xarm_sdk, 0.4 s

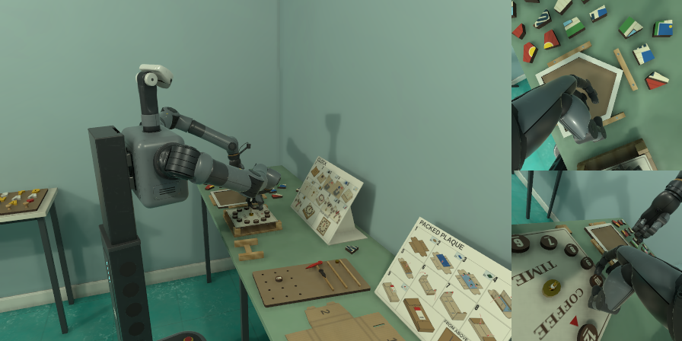R 555 159 39, 0 4 -100, -14 99 4, 10, tips 17 28 107, 25 63 109, 6 45 64, -14 43 56. L 600 354 108, 8 -70 -71, -8 -71 70, 14, tips 17 -25 107, 26 -68 109, 6 -44 74, -13 -40 67. Base. Camera -291 -1381 830, 46 83 -32, 87 -49 -2
right.set_servo_cartesian([555.5, 158.5, 39.1, 177.9, 0.2, -172.2])
right.set_gripper_position(90)
right.move_thumb(16.9, 27.6, 107.1)
right.move_index(25.5, 63.4, 109.0)
right.move_middle(5.6, 45.0, 63.7)
right.move_ring(-13.6, 43.2, 56.4)
left.set_servo_cartesian([600.0, 354.3, 108.4, 135.3, -6.6, -0.3])
left.set_gripper_position(127)
left.move_thumb(17.0, -25.0, 107.3)
left.move_index(25.9, -67.7, 108.5)
left.move_middle(5.6, -44.1, 74.4)
left.move_ring(-13.1, -40.2, 66.8)
base.move(0.0, 0.0, 0.0)

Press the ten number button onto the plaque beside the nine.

right.set_servo_cartesian([556.0, 158.1, 38.4, 177.9, 0.0, -172.2])
right.set_gripper_position(100)
right.move_thumb(16.9, 26.2, 107.1)
right.move_index(25.5, 64.6, 109.1)
right.move_middle(5.6, 45.1, 63.7)
right.move_ring(-13.5, 43.3, 56.4)
left.set_servo_cartesian([601.3, 354.8, 107.5, 135.3, -6.6, -0.3])
left.set_gripper_position(124)
left.move_thumb(16.9, -25.0, 107.3)
left.move_index(25.6, -67.0, 108.5)
left.move_middle(5.6, -44.2, 74.0)
left.move_ring(-13.1, -40.2, 66.9)
base.move(0.0, -0.2, 0.0)
